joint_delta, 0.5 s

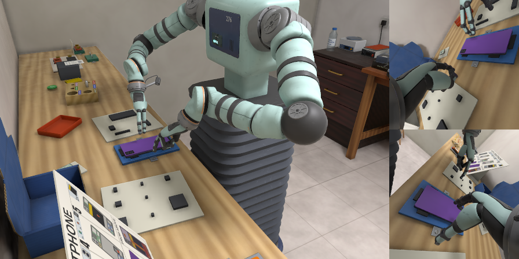R joints 41 48 -59 118 73 -63 17, 358 -65 74, 1 -1 -100, 33 95 0, 81, tips 13 -9 104, 17 87 105, 3 87 105. L joints 35 61 -64 134 44 -74 78, 339 149 75, 0 0 -100, -88 48 0, 0, tips 27 -66 80, 24 -92 102, 5 -34 54. Torso joints 344. Base. Camera 625 878 585, -39 -78 -49, -89 45 -1

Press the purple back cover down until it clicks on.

R325598611632291423856500t500500500i500500500m500500500 L543305458457512314605500t500500500i500500500m500500500 B500500500
